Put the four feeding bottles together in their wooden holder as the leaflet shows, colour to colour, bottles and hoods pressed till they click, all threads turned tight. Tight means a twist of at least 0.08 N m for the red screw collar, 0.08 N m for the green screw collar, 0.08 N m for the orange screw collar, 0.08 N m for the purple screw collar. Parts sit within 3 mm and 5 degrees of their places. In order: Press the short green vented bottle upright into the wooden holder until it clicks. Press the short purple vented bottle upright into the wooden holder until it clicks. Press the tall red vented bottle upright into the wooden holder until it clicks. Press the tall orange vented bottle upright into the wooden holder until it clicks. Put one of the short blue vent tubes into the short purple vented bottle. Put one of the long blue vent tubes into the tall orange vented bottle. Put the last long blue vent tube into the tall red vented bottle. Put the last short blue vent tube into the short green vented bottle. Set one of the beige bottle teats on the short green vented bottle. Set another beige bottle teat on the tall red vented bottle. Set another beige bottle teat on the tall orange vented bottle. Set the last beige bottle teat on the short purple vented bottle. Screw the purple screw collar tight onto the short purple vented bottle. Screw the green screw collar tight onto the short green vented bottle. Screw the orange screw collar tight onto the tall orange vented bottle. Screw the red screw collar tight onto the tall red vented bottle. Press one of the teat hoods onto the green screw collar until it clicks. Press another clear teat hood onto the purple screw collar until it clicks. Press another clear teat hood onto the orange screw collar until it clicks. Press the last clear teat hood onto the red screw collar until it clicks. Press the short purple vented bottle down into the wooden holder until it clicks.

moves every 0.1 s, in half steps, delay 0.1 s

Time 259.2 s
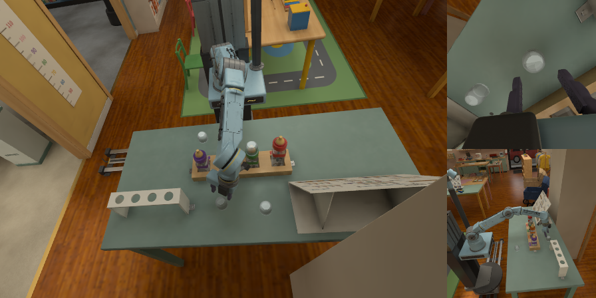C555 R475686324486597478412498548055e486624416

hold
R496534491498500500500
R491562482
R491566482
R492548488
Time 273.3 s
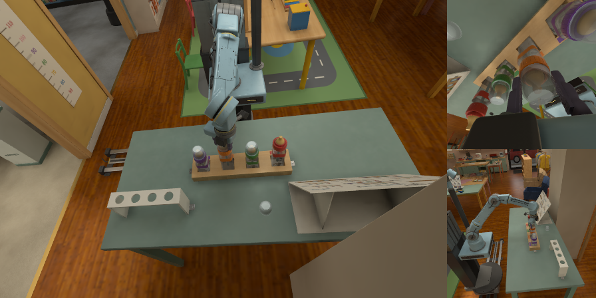C555 R479661360499600500413499548044e487592439

hold
hold
R500522502501500496500
R500506502500500498500
R498500502500500500500
R498494502
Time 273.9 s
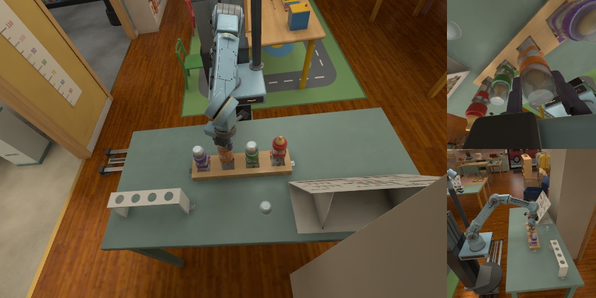C555 R479661360499600501413499548044e487591439

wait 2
R500498500
R500502500
hold
R500502500500500500511
hold
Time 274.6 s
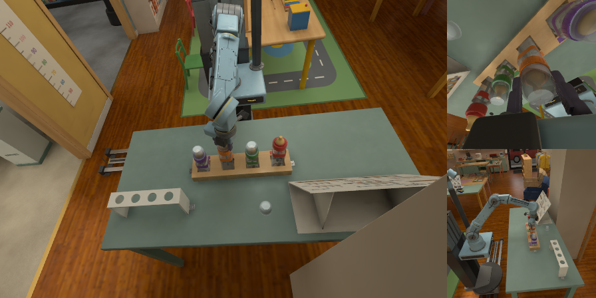C555 R479661360499600500413499548048e487591439

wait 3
R498502502
hold
hold
R502480498
R505456497
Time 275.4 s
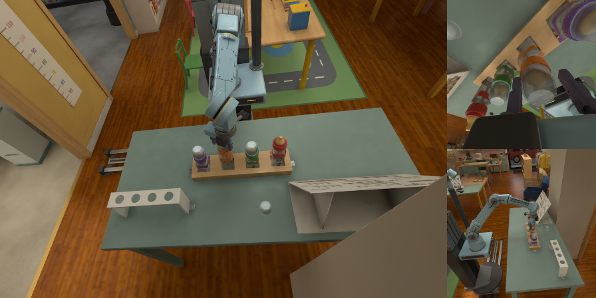C555 R479660360499600501413499549055e487591439

R509430494498492502500
R515420487494482501500
R531436465492476500500
R548468444492474500500
R560510432492472500500
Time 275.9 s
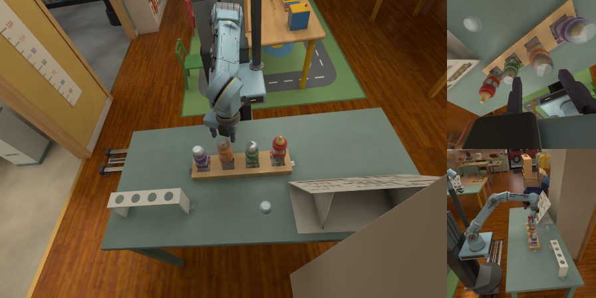C555 R486643353498600495406500534055e487594437

R560538434490472500500
R555554437490472500500
R553566439489470502500
R550572443490470500500
R549576447490472500500
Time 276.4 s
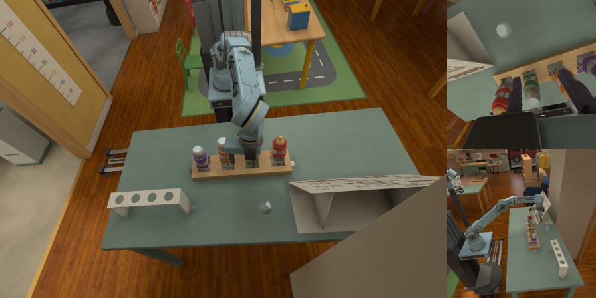C555 R501657336500599486400501506055e492610424

R544582452490472500500
R541582457490472500500
R536586460490472500500
R529586465490474500500
R521574476490478500500
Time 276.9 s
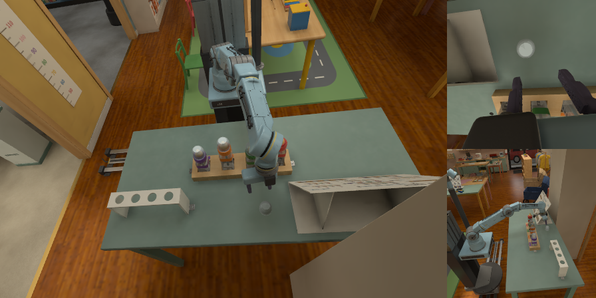C555 R510677325504598479402500482055e494624418

R513554486494484501500
R505530495496492499500
hold
hold
hold
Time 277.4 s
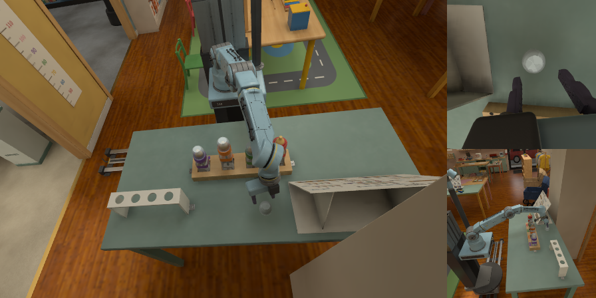C555 R513687323506597475404499473055e495629415

hold
hold
R504532491
R508562481
R506568481500498500500
R502546488
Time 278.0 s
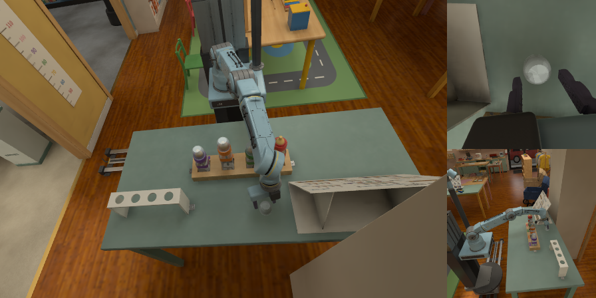C555 R514697320506597475404499472055e495638412

R498528491
R495518493
R496506497
hold
hold
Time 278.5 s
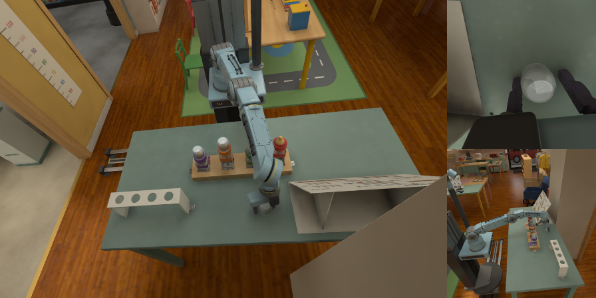C555 R513701319507597475404499472055e495642411

R500500500500500500483
hold
hold
hold
hold
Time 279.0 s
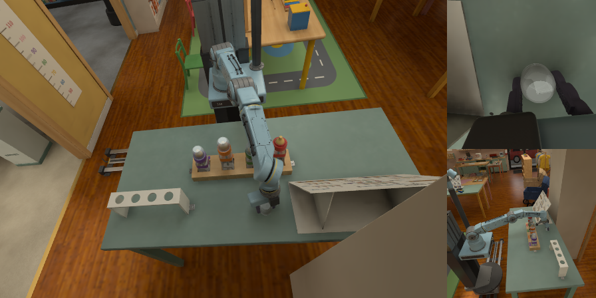C555 R513701319507597475404499472044e495643411

hold
R500500500500500500490
hold
hold
hold
